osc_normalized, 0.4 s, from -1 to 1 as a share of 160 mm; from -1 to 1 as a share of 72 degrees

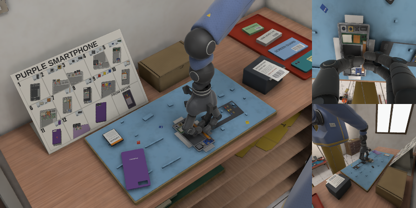R 588 -33 30, 0 1 -100, -13 -99 -1, 0, tips 0 -11 159, 15 8 160, -15 9 160. Camera -46 645 1034, 58 -45 -68, -67 -74 -8

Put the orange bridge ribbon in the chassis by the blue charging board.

[0.000, 0.000, 0.000, 0.000, 0.000, 0.000, 0.93, 0.000, -0.040, 0.002, 0.000, 0.036, 0.006, 0.000, 0.037, 0.005]
